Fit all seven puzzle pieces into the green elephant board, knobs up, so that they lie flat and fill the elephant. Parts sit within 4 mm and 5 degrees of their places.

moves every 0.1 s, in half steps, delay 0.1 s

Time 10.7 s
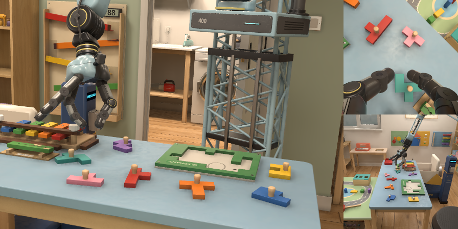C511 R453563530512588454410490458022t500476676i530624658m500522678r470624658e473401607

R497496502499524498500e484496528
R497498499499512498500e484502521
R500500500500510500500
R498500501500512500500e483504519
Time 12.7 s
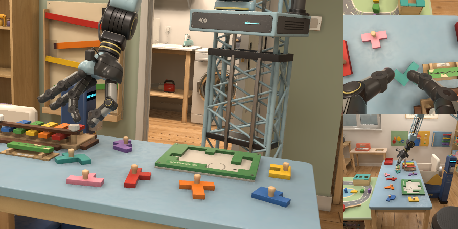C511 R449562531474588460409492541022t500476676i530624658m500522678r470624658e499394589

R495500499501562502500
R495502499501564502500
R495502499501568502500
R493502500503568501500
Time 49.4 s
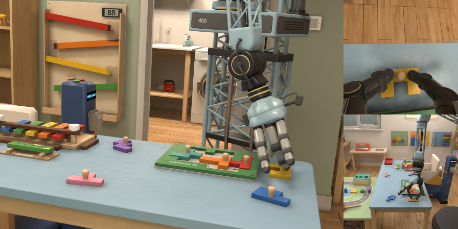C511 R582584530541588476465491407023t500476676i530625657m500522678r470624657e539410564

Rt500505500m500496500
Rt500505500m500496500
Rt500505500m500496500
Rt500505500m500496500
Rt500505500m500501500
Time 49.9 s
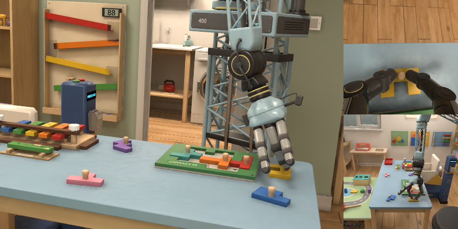C511 R582584530541588476465491407014t500481676i530625657m500518678r470624657e539410564

Rt500502499m500498499
Rt500504498i500495504m500493497r500495504
R500498500i500493506m500491497r500493506
R500490500i500492506m500492498r500492506
R498470501500502500500t500502499i500492506m500495499r500492506e498474513
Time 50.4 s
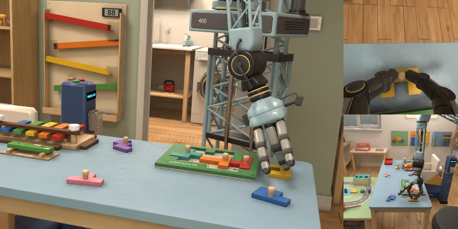C511 R582584530541588476465491407011t500483676i530621660m500518678r470621660e539410564

R496448500500504500500i500493505m500496499r500493505e493450525
R488438500500512500500r500495504e499442531
R477442500500524500500i500496503r500496503e514442529
R465460499502540499500e535454521
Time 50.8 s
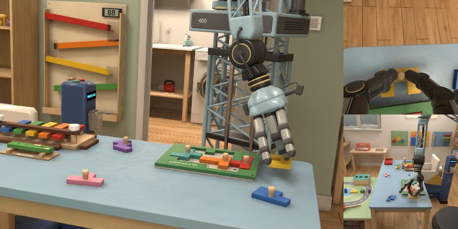C511 R581576530539588474461490408012t500482676i530613666m500517678r470612666e539401568

R455480498500552500500
R445496497500560500500
R442498496500564500500t500504499i500498501m500495498r500499501
R440500495500566500500i500497502m500494498r500497502
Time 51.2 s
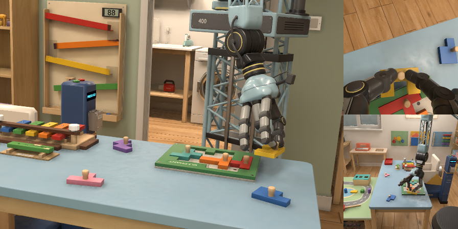C511 R572570529529588463433491426012t500482676i530610668m500517678r470610668e547394571

R442502496498566501500i500495503m500493498r500495503e567500496
R444502495499566503500t500505498i500494503r500495503e571502496
R444502495499566503500i500494503r500495503e568502498
R441500494501568502500i500496503r500495503e564502500
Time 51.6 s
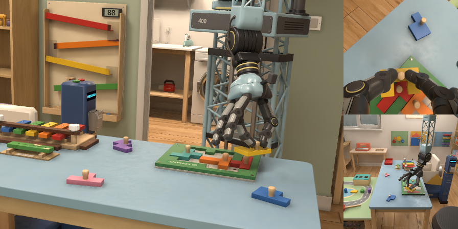C511 R560570528510588454407492464011t500482676i530605671m500517678r470606671e557394570

R441502494501568502500i500497502m500493497
R445500492499564503500
R450502494499560503500
R460506495501548502500
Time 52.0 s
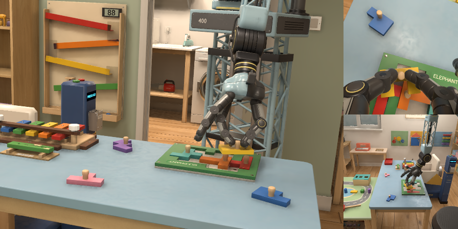C511 R548570527488588454401492509011t500483676i530601673m500517678r470602673e567394570

R472512495501534502500
R482514497501520502500
R493512500499510503500
Rt500504499m500494498r500499500
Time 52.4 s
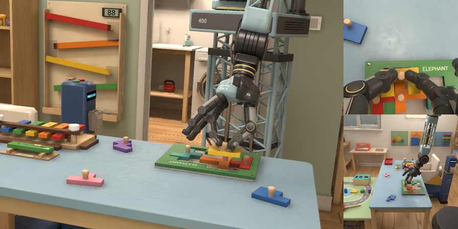C511 R541572526477588459407492535011t500483676i530600674m500517678r470602673e573397569

Rt500502499i500504498m500496499r500502498
Ri500506497r500505497
Rt500503499i500507496r500507496
R500500500i500506497r500506497
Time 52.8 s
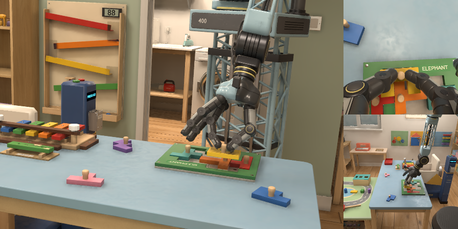C511 R541573526475588459407491536012t500482676i530603672m500517678r470603672e575398569

R500502500502500499500
R499504498i500502498r500503498
R498512497504500500500i500501499
R497522499504502500500
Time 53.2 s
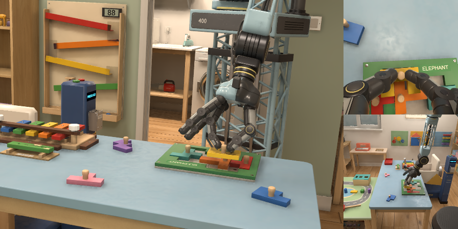C511 R541573526476588460407491536012t500482676i530609669m500517678r470609669e575399569

R499528498504502500500
R499526498502500499500
R500520500
R499512503
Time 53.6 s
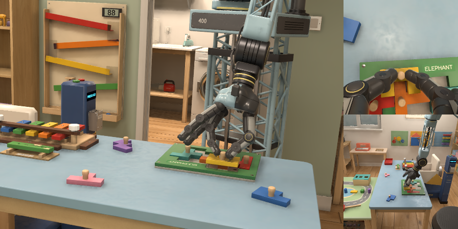C511 R540578525476589463407490537012t500482676i530610668m500517678r470610668e575403567

R498508501
R500508500
R500510500
R500510500
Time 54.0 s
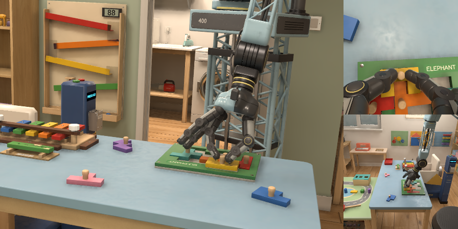C511 R540581525476589462407490536012t500482676i530610668m500517678r470610668e574405565

R500508500e507510496
R500508500
hold
R498502501
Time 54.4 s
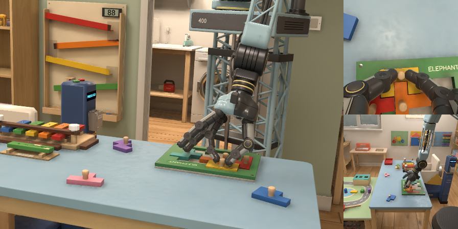C511 R540583525476589462407490536012t500482676i530610668m500517678r470610668e575407564

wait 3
R498502501t500501499m500498499
Rt500499500m500499500
Rm500501500
Rt500499500
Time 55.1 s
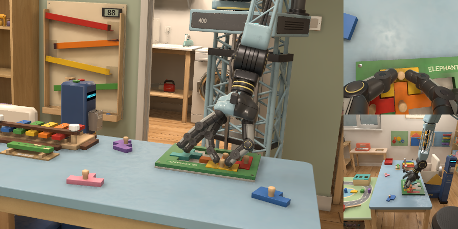C511 R540583525476589462407490536013t500482676i530610668m500518678r470610668e575407564

R501500502t500499500m500502500
Rt500498500m500502500
Rt500495500m500504500
Rt500494500m500503500
Rm500501500
Rt500495501
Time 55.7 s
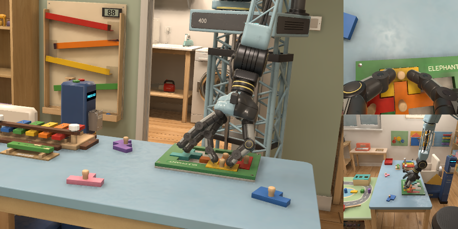C511 R540583525476589462407490536020t500478675i530610668m500522678r470610668e575407564

R500494500
R499484498
R501464495500498500500t500499500i500503498r500503498
R506446490500494500500t500501500i500509494r500509494
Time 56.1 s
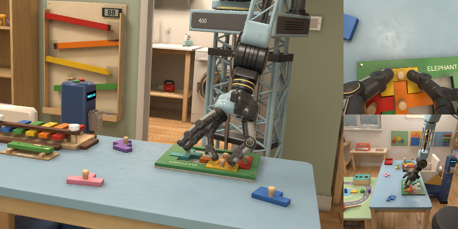C511 R540581525476589462407490536023t500475676i530610668m500521678r470610668e575406565

R515444470498482501500i500511492r500511492
R527456450498470501500i500509493r500510492
R540476424498454501500i500505495r500506495
R550488407497444499500r500504497
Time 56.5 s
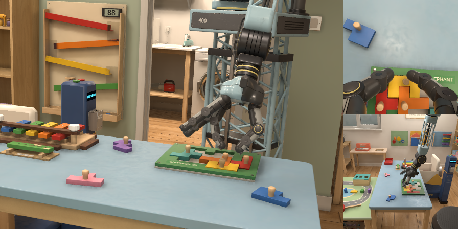C511 R545571518481589458403490522022t500476676i530621660m500521678r470621660e574397569

R556498396497438499500i500503497m500501500r500502498
R555500395496438498500i500503497r500501499
R553502400498442497500i500503497
R544502412498448497500i500503497r500504496
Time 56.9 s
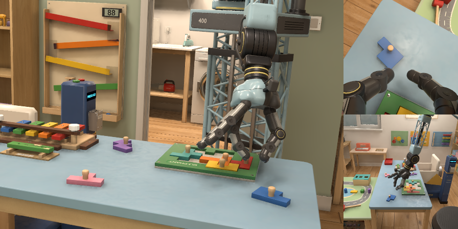C511 R556571497500588453403489480023t500476676i530619662m500522678r470622660e561399567

R532508435498460497500i500503497
R520514459498474497500i500503497
R511514480498488497500i500503497
R505510493
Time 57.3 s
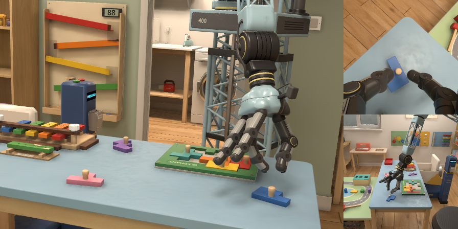C511 R563573485512588455410490457023t500476676i530617664m500522678r470622660e545405565

Ri500505496
R499502503i500506495
Ri500505496
Ri500505496
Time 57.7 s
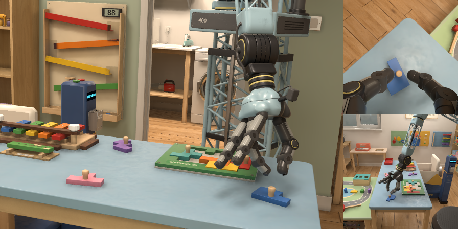C511 R563574485513588454410491456023t500476676i530619662m500522678r470622660e543407564

Ri500505496
R500502500i500505496
R499506498
R499516498
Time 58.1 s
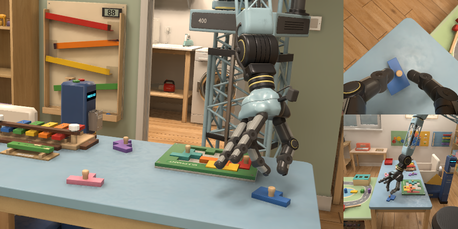C511 R563574485513588454410491456023t500476676i530624658m500522678r470622660e543407564

R499524498i500502498e504522491
R499532498e506528487
R501536497e508530486
R500536500e508530486
